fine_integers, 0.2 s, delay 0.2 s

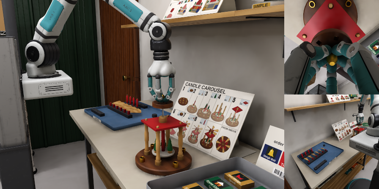R 455 -392 269, 2 -2 -100, -17 -99 1, 11, tips 0 -13 146, 13 -4 146, 8 11 147, -8 11 146, -13 -4 145. Base. Camera -14 -1262 506, 39 89 -22, 91 -41 -2
45549,-39199,26869,31167,-2619,306,1106,0,-1328,14621,1295,-416,14632,793,1148,14655,-774,1088,14603,-1258,-382,14549,0,0,0

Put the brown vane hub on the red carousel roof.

45546,-39187,25043,31163,-2615,315,986,0,722,13286,-1409,569,12447,-736,-1531,12457,783,-1257,12652,1143,718,12649,1,13,-2
